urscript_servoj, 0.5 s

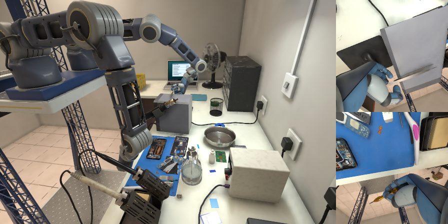R joints 15 81 -2 93 12 44 38, 506 -173 60, -61 71 -36, -10 -51 -85, 0, tips 20 36 102, 20 49 106, 4 41 103, -9 32 50. L joints 6 82 -25 58 25 88 -1, 633 242 191, -88 -44 -19, -12 -19 98, 14, tips 14 -21 90, 14 -58 92, 5 -37 62, -8 -34 56. Torso joints 724. Camera 813 -630 516, -21 87 -45, 98 20 -6
servoj([0.2536, 1.4079, -0.0394, 1.6158, 0.2050, 0.7705, 0.6654]) # right
rq_move(255) # right
set_thumb([0.020, 0.036, 0.102]) # right
set_index([0.020, 0.049, 0.106]) # right
set_middle([0.004, 0.041, 0.103]) # right
set_ring([-0.009, 0.032, 0.050]) # right
servoj([0.0986, 1.4355, -0.4395, 1.0044, 0.4445, 1.5402, -0.0146]) # left
rq_move(212) # left
set_thumb([0.014, -0.021, 0.090]) # left
set_index([0.014, -0.058, 0.092]) # left
set_middle([0.005, -0.037, 0.062]) # left
set_ring([-0.008, -0.034, 0.056]) # left
set_torso([0.724])

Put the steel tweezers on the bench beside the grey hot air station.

set_thumb([0.016, 0.041, 0.100]) # right
set_index([0.019, 0.041, 0.103]) # right
set_middle([0.005, 0.041, 0.103]) # right
servoj([0.0957, 1.4396, -0.4383, 0.9954, 0.4460, 1.5460, -0.0075]) # left
rq_move(235) # left
set_thumb([0.014, -0.026, 0.090]) # left
set_index([0.015, -0.053, 0.092]) # left
set_ring([-0.009, -0.034, 0.055]) # left
